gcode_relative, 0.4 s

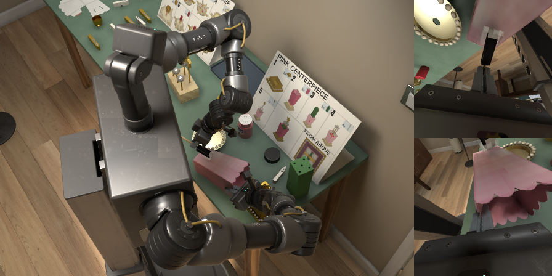R 280 124 46, -48 67 -57, 82 58 0, 2. L 196 284 143, -47 15 -87, -52 -85 14, 4. Base. Camera 91 -679 1565, 9 56 -82, 97 -24 -6

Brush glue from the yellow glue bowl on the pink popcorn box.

T1 G91 G1 X0.0 Y0.0 Z0.0 A0.0 B0.0 C0.0 S0.4
T2 G91 G1 X-14.2 Y39.2 Z-20.3 A0.5 B-0.3 C-3.1 S0.4
